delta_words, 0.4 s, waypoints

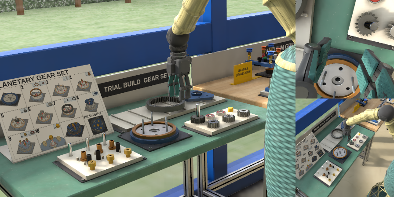R 100 471 1654, -1 100 1, 56 2 -83, 56. Camera 615, -2 28 96, 100 6 0

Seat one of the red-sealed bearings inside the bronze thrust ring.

R right 89 down 12 away 31 cw 17 tipright 1
